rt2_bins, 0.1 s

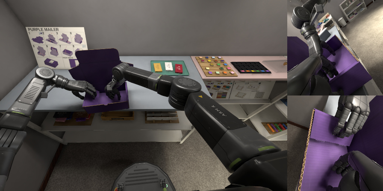R 540 135 802, -11 -14 -98, 40 90 -18, 36, tips 15 21 125, 21 73 126, 4 72 125, -13 72 122, -27 74 109. L 526 281 832, 1 -22 -97, -2 97 -22, 36, tips 15 -22 123, 21 -72 125, 4 -75 125, -12 -69 122, -27 -72 109. Base. Head -5 47. Camera 105 -5 1341, 63 -6 -77, -8 -100 1

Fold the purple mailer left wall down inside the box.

0 128 128 128 128 128 128 147 128 128 128 128 127 128 128 128 128 128 128 128 128 128 128 128 128 124 142 128 127 158 128 128 128 128 127 128 128 128 128 128 128 128 128 128 128 128 128 128 128 128
